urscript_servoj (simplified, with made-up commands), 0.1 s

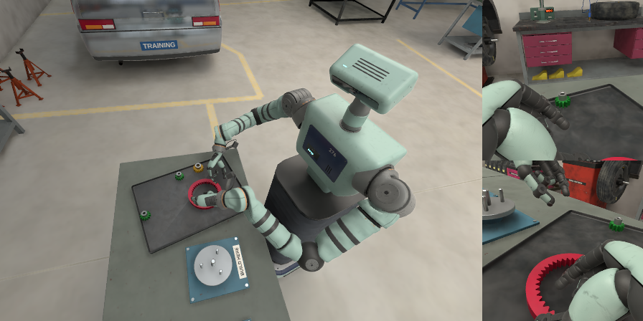R joints 5 44 -6 123 85 -71 51, 401 -195 73, -11 63 -77, 99 16 0, 19, tips 13 18 105, 13 61 106, 5 36 63. L joints 50 12 -42 95 41 -71 99, 517 -120 133, 4 -69 -72, -100 1 -6, 18, tips 13 -18 104, 13 -61 105, 5 -37 62. Torso joints 280. Base. Camera 626 301 878, -34 -53 -77, -89 46 8
right: servoj([0.0870, 0.7666, -0.1033, 2.1406, 1.4885, -1.2328, 0.8880])
right: rq_move(196)
right: set_thumb([0.013, 0.018, 0.105])
right: set_index([0.013, 0.061, 0.106])
right: set_middle([0.005, 0.036, 0.063])
left: servoj([0.8672, 0.2109, -0.7323, 1.6658, 0.7092, -1.2466, 1.7206])
left: rq_move(197)
left: set_thumb([0.013, -0.018, 0.104])
left: set_index([0.013, -0.061, 0.105])
left: set_middle([0.005, -0.037, 0.062])
set_torso([0.280])
set_base([0.000, 0.000, 0.0000])

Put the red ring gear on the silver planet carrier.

right: servoj([0.0863, 0.7671, -0.1024, 2.1416, 1.4898, -1.2325, 0.8878])
right: rq_move(197)
right: set_middle([0.005, 0.036, 0.062])
left: servoj([0.9613, 0.1699, -0.8364, 1.4700, 0.7303, -1.1158, 1.6890])
left: rq_move(196)
set_base([0.000, 0.000, -0.0001])
